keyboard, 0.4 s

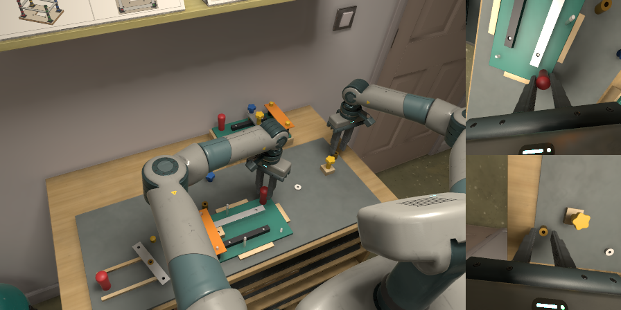R 420 953 960, 0 100 0, -91 0 -41, 35. L 130 939 736, 0 100 0, -82 0 57, 29. Base. Camera 1014, 2 72 69, 100 -3 0

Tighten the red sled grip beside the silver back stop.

L> x5
